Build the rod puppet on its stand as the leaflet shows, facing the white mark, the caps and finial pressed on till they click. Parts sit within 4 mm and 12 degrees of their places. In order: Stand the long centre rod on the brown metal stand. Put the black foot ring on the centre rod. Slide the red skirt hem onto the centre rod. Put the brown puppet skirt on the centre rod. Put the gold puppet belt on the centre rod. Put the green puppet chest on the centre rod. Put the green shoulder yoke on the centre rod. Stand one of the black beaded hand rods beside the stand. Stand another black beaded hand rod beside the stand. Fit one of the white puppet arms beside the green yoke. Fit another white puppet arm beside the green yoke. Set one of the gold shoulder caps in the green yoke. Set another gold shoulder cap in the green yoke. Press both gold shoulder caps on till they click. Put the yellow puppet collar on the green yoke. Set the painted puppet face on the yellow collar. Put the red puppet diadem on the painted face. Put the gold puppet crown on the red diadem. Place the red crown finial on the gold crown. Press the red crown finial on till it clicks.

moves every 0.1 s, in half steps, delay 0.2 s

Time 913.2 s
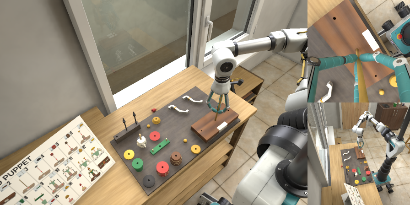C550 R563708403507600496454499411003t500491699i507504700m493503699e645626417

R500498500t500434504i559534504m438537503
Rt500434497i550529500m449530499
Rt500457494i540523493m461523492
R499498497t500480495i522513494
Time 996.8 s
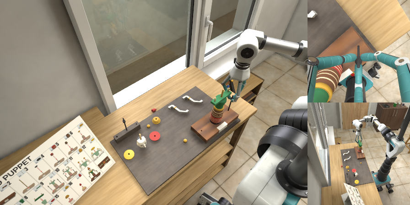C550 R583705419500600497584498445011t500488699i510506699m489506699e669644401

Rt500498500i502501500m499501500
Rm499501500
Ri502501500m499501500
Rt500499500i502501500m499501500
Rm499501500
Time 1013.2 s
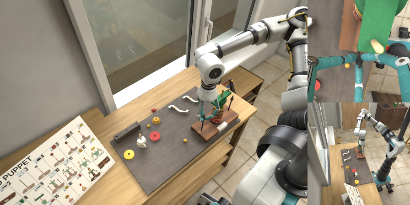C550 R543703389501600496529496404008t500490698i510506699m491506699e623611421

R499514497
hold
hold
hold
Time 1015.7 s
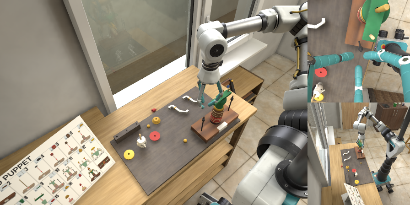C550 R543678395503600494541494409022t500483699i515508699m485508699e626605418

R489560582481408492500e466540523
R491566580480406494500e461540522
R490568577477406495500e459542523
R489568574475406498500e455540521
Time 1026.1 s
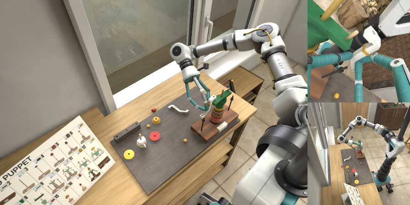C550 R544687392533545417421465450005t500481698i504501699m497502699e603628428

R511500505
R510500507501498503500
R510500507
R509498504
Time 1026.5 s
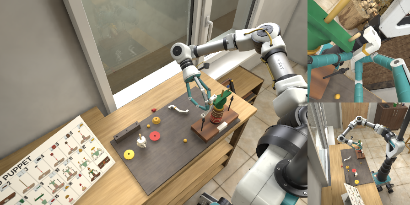C550 R546688393534545417422464449005t500481698i504501699m497502699e604629428

R506498502
R503500499
hold
R499504497
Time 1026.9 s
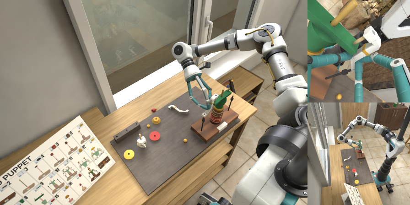C550 R547688394534545417422464449005t500481698i504501699m497502699e605629428

R501508496
R501512496
R501514496
R499514497
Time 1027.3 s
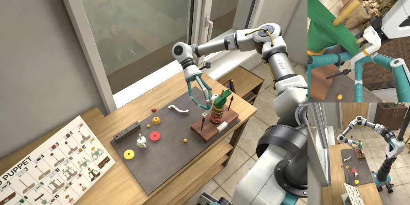C550 R547689394534545417422464448005t500481698i504501699m497502699e605629428

R501514496
R501512496501502498500
R501512496
R501512496
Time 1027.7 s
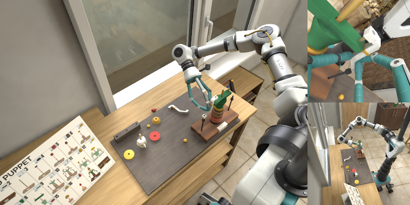C550 R547692394534545417422464449005t500481698i504501699m497502699e605631429

R499514497503502499500
hold
hold
R501500496
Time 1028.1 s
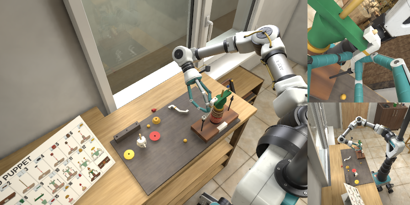C550 R547694394533545417422464449005t500481698i504501699m497502699e604631429

hold
hold
hold
R499498497t500515495i477488488m522487488
Rt500508498i490495494m509495494
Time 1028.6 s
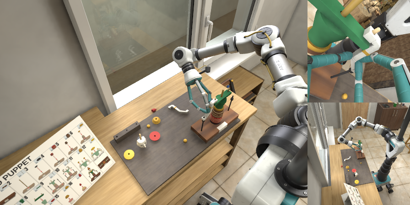C550 R547695394533546417421465449005t500481698i504501699m497502699e605631429

Rt500499501i508506499m491505499
Rt500495502i517510501m483510501
Rm484509502
Rt500496501i510506501m490506501
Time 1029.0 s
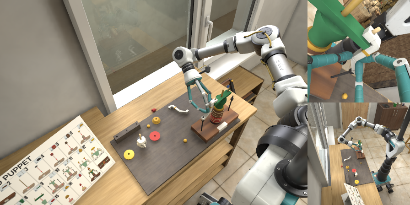C550 R547695394533546417421465449019t500478699i512507699m488507698e605631429

Rt500499500i503502500m497502500
Rm499500500
R496494502
R486484517
R470476531
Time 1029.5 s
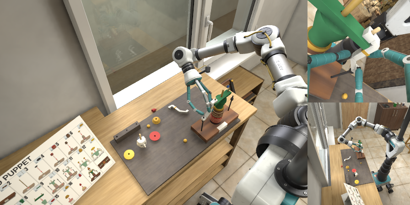C550 R547695394533546417421465449036t500475700i521512700m479512699e605631429

R450470539498496506500
R440476537496488517500
R446490531495474537500
R461506527491460557500
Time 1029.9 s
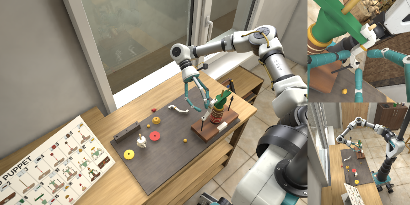C550 R542691399533546417422464449036t500475700i521512700m479512699e598631429

R472518525489452567500e465518499
R478524526487446571500e468518498
R476526525486444572500e468516498
R476528525485442569500
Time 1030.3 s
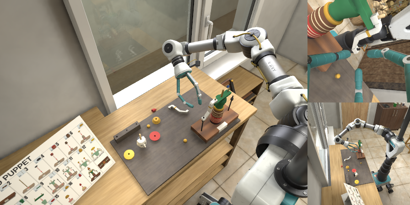C550 R536693404535552422448441438036t500475700i521512700m479512699e591634428

R477528523485440569500
R479528525485438567500
R479526525485436567500
R480526523484434564500
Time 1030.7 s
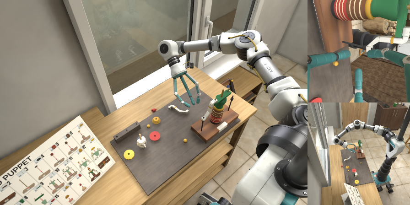C550 R532698409538560429495425434036t500475700i521512700m479512699e586636428

R479524522484434564500
R480526520484432561500e473506497
R480524520483430558500e473490494
R480524520483428556500e471490493
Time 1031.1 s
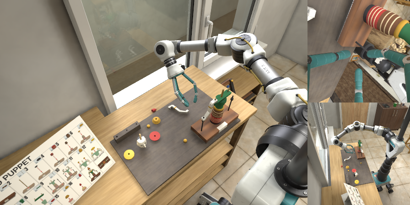C550 R529703414539567437544426449036t500475700i521512700m479512699e583638428

R480524520484426554500
R480526523482426553500
R480526523481424550500
R480526523481424547500
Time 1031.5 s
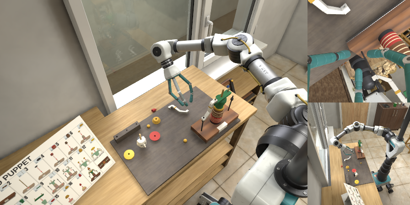C550 R526707418540573445576439475036t500475700i521512700m479512699e579637427

R480528523482422546500
R477528523483420544500
R477530523481418543500
R479530525482420538500
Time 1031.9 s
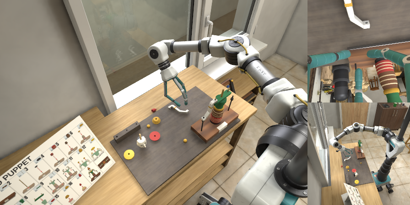C550 R522713423541579455591465522036t500475700i521512700m479512699e575639426

R479530525481422536500
R481528521484426532500
R483524518485434526500e483504493
R486522515488448521500e484504495
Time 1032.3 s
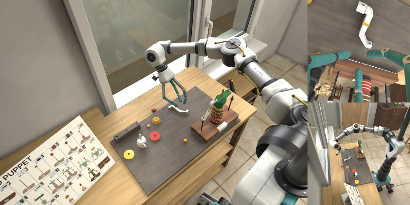C550 R519719428541584465577488562036t500475700i521512700m479512699e572641425

R488528514494466513500
R490528512
R493522507
hold
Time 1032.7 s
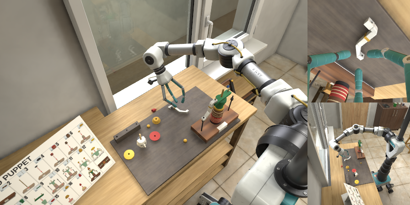C550 R516723431541586471558500582036t500475700i521512700m479512699e569641424

R498502499
hold
hold
Rt500496500i495497502m505498502
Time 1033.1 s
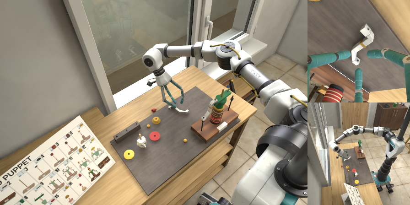C550 R516726433541587472557500582036t500475700i521512700m479512699e569642424

hold
Ri494496501m506497501
Ri491495499m508495499
Ri491495498m508495499
Ri492496498m508495499
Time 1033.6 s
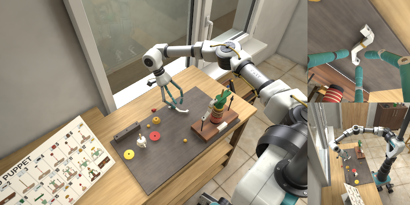C550 R516726433541587472557500582029t500471700i515509702m485509701e569642424

Rm505497499
hold
hold
R511510490
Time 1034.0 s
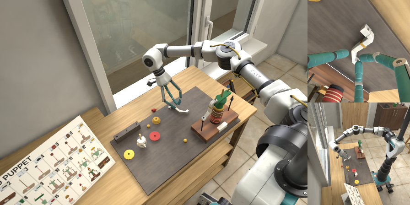C550 R516726433541587472557500582016t500471700i506504700m494504700e569642424

R521522483
R529536478
R528542480
R518540483
R509532489
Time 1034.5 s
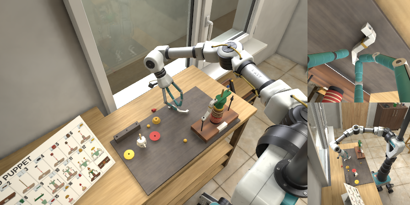C550 R519729431541587472557500582016t500471700i506504700m494504700e572644425

R503520495
R499508497500498500500
hold
hold
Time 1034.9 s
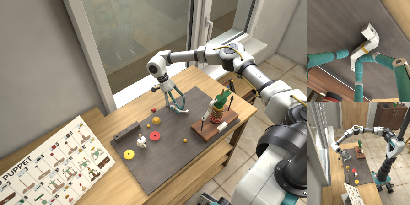C550 R520735429541587472557500582016t500471700i506504700m494504700e573646425

R502498497
hold
hold
Rt500506500i496497500m504498500
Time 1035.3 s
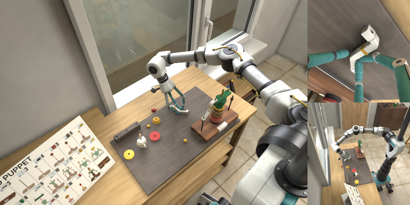C550 R520735429541587472556500583016t500471700i506504700m494504700e573646425

hold
Rt500506500
Rt500506500i497499499
Rt500505499i492497497m508496497
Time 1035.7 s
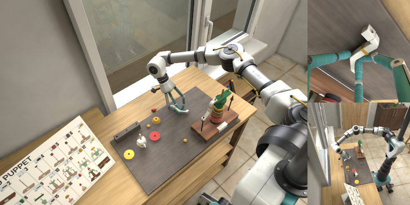C550 R521735429541587472556500583010t500477700i505502700m495503701e573646425

Rt500511496i484491492m517491492
Rt500518493i475486487m525486487
Rt500518493i474486486m526485486
Rt500518494
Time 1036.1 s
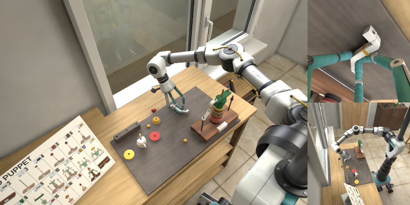C550 R521735429541587472556500583006t500480699i504502700m496502700e573646425

hold
R499498497
hold
R499490497
R499474497
R499456497
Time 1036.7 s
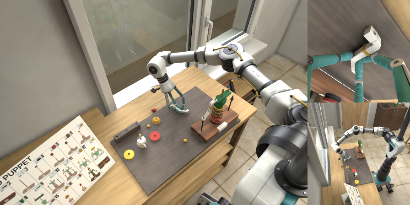C550 R520735429541587472556500583005t500481698i504502700m497502700e573646425

R499444497
R499444497
R502452497
R499466497
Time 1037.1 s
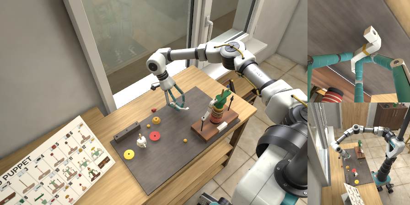C550 R520728429541587472556500583005t500481698i504502700m497502700e574643426

R499478497
hold
hold
hold
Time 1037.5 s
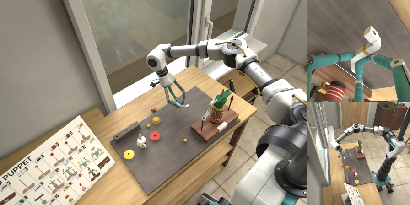C550 R520724429541587472556500583005t500481698i504502700m497502700e575641426

hold
R519488508506500502500
R537478520513500506500
R567462537524500511500
R588452548535500516500e628440517
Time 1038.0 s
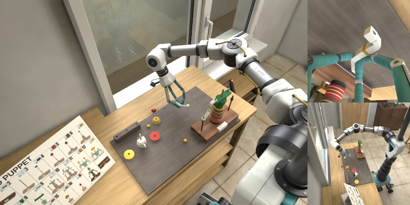C550 R522723431541588474556499583005t500481698i504502700m497502700e578640426

R609442560545500522500e663436511
R622434566556500527500
R633430571562500533500
R635430572567500537500
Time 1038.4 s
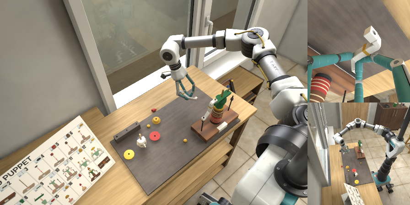C550 R537715441531595495557486581005t500481698i504502700m497502700e601630429

R636430573569500541500
R636432573570500543500
R637434571570500546500
R637436571569500548500
